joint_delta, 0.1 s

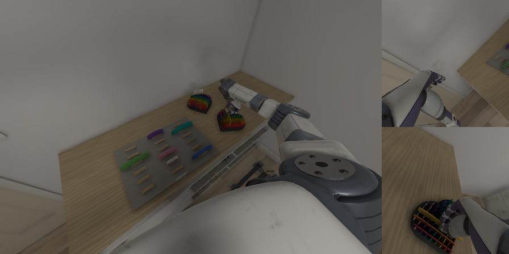R joints 51 53 -54 65 44 -91 116, 567 -540 93, 11 17 -98, -29 -94 -19, 0, tips 15 38 125, 21 51 122, 4 51 123, -10 41 67, -21 38 63. L joints -51 79 97 111 93 -99 10, 357 513 489, 0 0 -100, -100 0 0, 96, tips 15 12 123, 21 -106 124, 4 -106 125, -13 -107 122, -28 -104 102. Torso joints 830. Base. Head -26 50. Camera 118 -34 687, 57 -28 -77, -44 -90 0

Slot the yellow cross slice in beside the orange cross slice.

R497497500495498506501500t500508498i500495498m500495497r499499500l500500500 B500500500 E500500
